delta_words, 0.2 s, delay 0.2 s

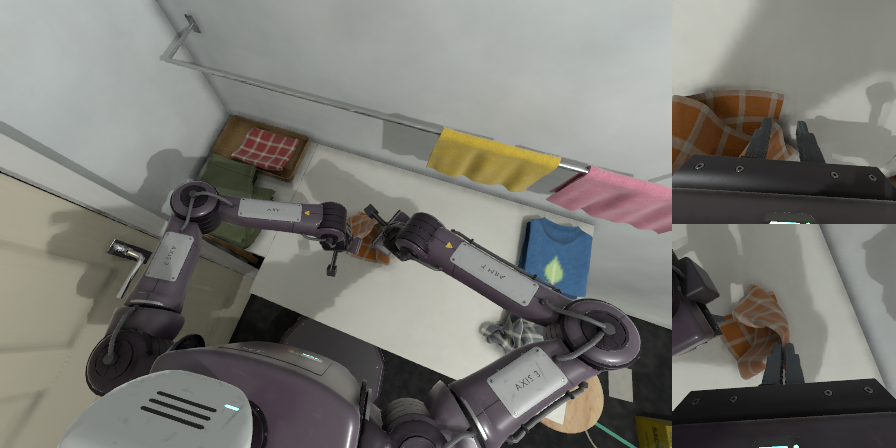R 72 824 265, -7 89 45, 66 -30 69, 3. L -53 925 247, 6 98 18, -94 0 34, 32. Base. Camera 988, -8 94 32, 100 9 0

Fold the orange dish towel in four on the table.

R right 0 open 3 L right 5 down 22 near 4 cw 2 B500500500
